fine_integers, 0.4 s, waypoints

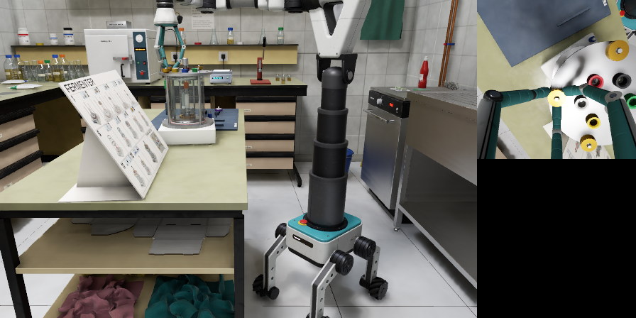R 558 -340 1079, 0 0 -100, 12 99 0, 21, tips 0 -17 198, 15 8 199, -14 9 198. Base. Camera 1223 870 1157, -61 -74 -30, -77 64 0
55794,-33960,107936,-1906,-31344,42,2083,0,-1661,19788,1514,776,19868,-1425,892,19842,0,0,0

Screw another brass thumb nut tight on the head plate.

55834,-33983,107984,-2573,-31285,19,0,0,-1068,19590,392,621,19466,-727,182,19546,1,-4,0
